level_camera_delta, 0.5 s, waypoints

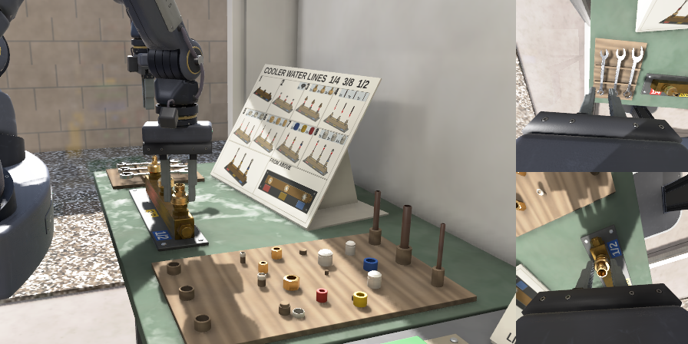R -130 274 887, 0 100 0, -100 0 -8, 29. L -264 181 1326, 0 100 0, 35 0 -94, 24. Base. Camera 1131, 0 26 97, 100 -1 0

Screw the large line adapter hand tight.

R500500500500511500513 L500500499500500500500 B500499500
